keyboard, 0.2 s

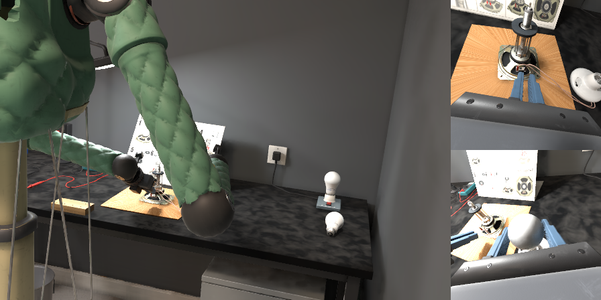R -25 519 1689, -13 47 87, 99 0 15, 64. L -231 593 1725, 34 61 71, 90 0 -43, 11. Base. Camera 659, 2 23 97, 100 -8 0

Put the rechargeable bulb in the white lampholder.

R> f3 x10
